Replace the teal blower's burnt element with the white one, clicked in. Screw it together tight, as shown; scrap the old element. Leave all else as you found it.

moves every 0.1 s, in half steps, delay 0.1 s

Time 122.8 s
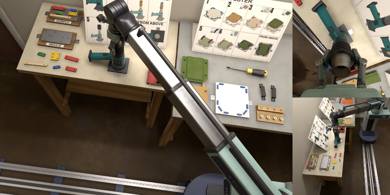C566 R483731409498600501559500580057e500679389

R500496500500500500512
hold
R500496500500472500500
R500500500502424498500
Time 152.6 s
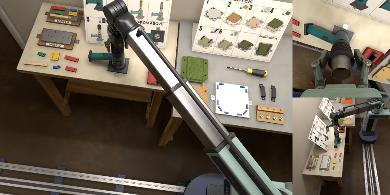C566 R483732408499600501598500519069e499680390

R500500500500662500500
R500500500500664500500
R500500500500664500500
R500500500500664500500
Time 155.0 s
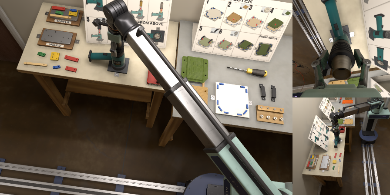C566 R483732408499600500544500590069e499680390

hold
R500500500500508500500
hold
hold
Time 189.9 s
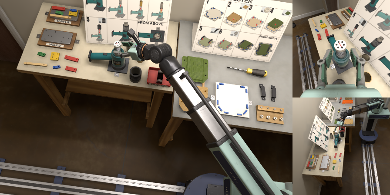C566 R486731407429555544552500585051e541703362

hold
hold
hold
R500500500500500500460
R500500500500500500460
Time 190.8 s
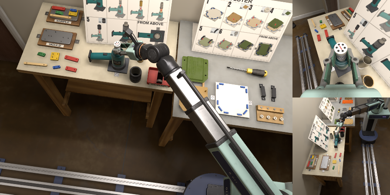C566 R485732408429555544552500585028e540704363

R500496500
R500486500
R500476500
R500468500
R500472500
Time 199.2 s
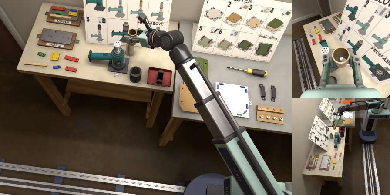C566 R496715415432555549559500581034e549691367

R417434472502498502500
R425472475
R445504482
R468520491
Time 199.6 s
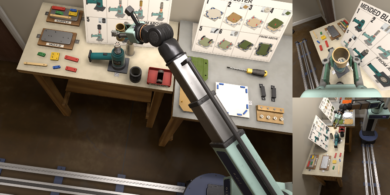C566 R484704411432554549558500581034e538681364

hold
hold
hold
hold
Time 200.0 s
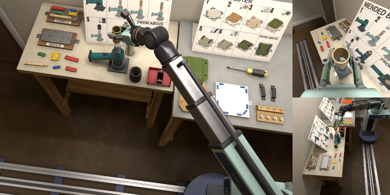C566 R481707410431554549558500581034e535683363

R500512498498500498500
R500524498497500496500
R500534498
R500536500
R500534500
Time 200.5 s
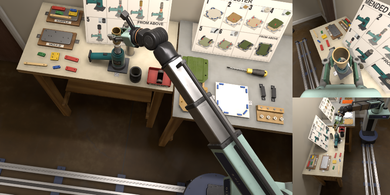C566 R481710410432555548558500582034e535685363

R500534500
R500540500
R500550500
R500558500
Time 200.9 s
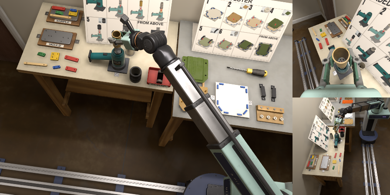C566 R481715410432555548558500581034e534689363

R500562500
R502558500
R500550500
R500540500
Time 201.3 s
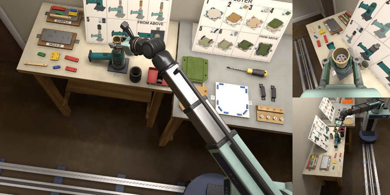C566 R481725410432555548558500582034e535698363

R500528500
R500518500
hold
hold
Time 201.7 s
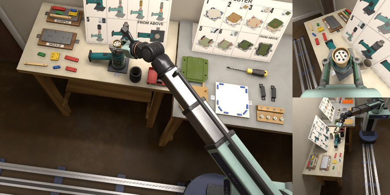C566 R481730410432555548558500581034e535702363

R500502500500500500529
hold
hold
hold
R500500500
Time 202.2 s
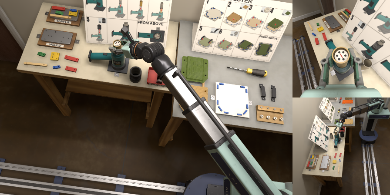C566 R481731410432555548558500581048e535703363

hold
R502500498
R509492493
R522484487
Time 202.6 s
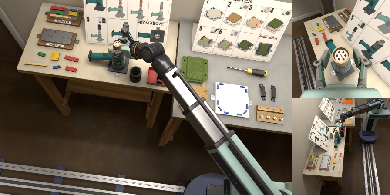C566 R481731410432555548558500581063e535703363

R547474477
R571470475
R586482491
R588500517
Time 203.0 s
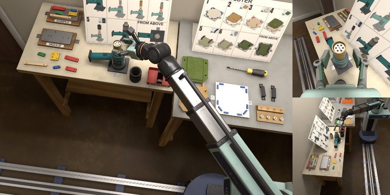C566 R489727407432555548558500581063e540700360

R573524556
R555544583
R532562594
R516574591
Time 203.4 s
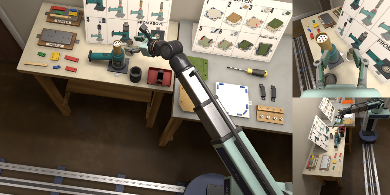C566 R500730415432555548558500582063e551702364

R504568566
R500556540500500500500
R499534518
R499518506
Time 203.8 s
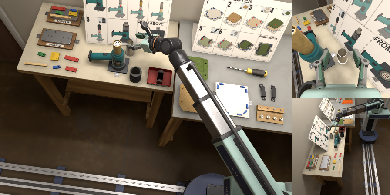C566 R501741425432555548558500582063e552711376

hold
hold
hold
R498512500
R496528503
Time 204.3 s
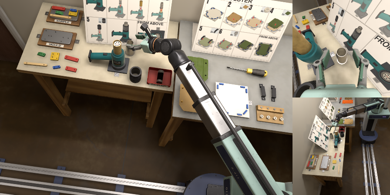C566 R501742426432555548558500582063e552713376

R493556505
R487578508
R482582513
R474572518
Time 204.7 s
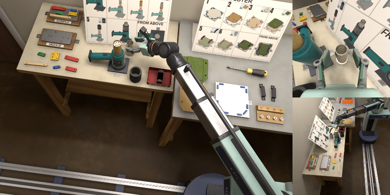C566 R500751426432555548558500582063e551719377

R472552518
R474534518
R484520513
hold
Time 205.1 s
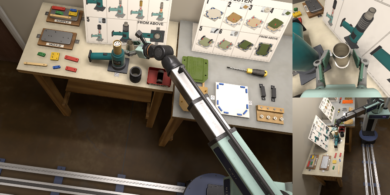C566 R495759429432555548558500582063e547727380

hold
R500500500
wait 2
R500500500500500500460
R500500500500500500460
R500500500500500500460
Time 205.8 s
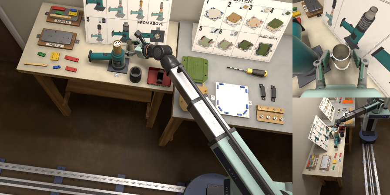C566 R495760430432555548558500582063e546728381

R500500500500500500460
R500500500500500500460
hold
R500492500
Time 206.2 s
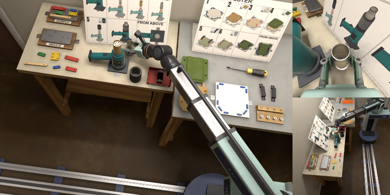C566 R495760430432555548558500582040e546728381

R500476500
R500448500
R500414498
R497386496
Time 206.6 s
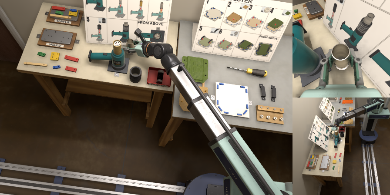C566 R495755430432555548558500582040e546725381

R495366493
R492358489
R489356483
R484356476
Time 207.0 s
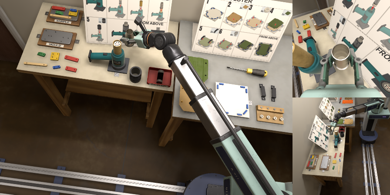C566 R494732428432555548558500582040e545704380

R477360467500500502500
R467366454
R459376439
R451402430
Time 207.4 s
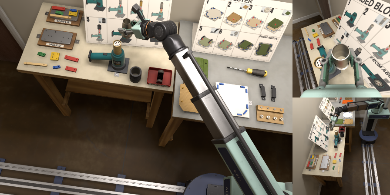C566 R490713423432555548558500582040e543689376

R448440425502500502500
R454482434
R467514452
R482526474
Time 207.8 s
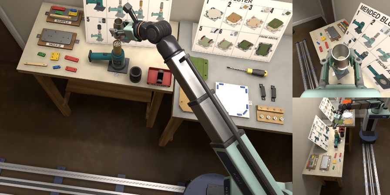C566 R483703412432554549558500581040e536679366

hold
hold
hold
hold
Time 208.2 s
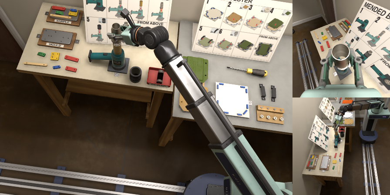C566 R481707410431554549558500582040e535682363

R500512498498500498500
R502522498
R502532498
R502534500
R500532500
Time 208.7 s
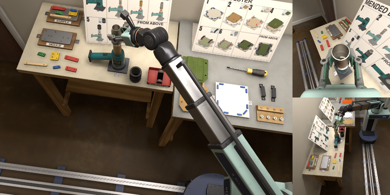C566 R481709410432555548558500582040e535684363

R500532500
R500538500
R500546498
R500554500
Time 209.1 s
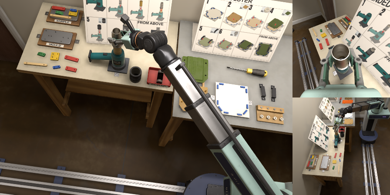C566 R481715410432555548558500582040e535689363

R500560500
R500554500
R500548500
R500536500500500498500
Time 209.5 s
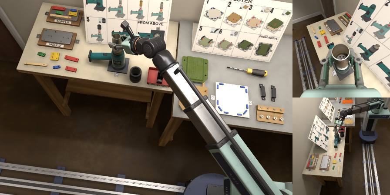C566 R481723410432555548558500582040e535697363

R502526500
R502516500
hold
hold
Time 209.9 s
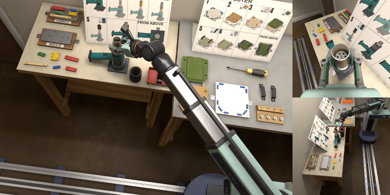C566 R481728410432555548558500582040e535701363

R500502500
hold
hold
R500502500500500500540
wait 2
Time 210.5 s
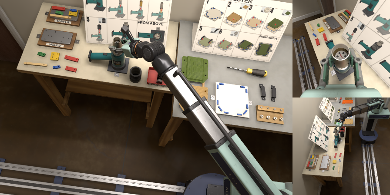C566 R481729410432555548558500582040e535701363

hold
hold
hold
R505494495
R516486487
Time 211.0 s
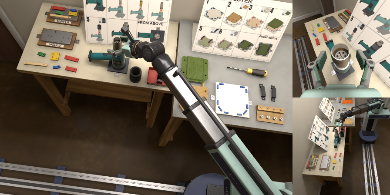C566 R481729410432555548558500582080e535701363

R531476477508492489500
R544468469524476468500
R549466464538458446500
R548470467550440428500
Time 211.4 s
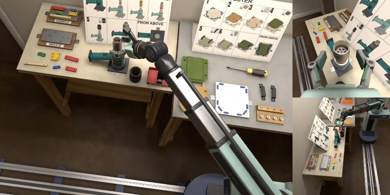C566 R485726407433557548554494584080e538698360

R544480469553428419500
R540486472554420415500
R540492470550414416500
R540498470546408416500
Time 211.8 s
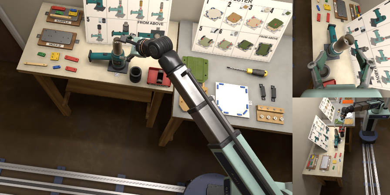C566 R493722401445571543504451587080e539686357

R540508470540404419500
R536518472537400422500
R533526475531396427500
R527536478526392429500
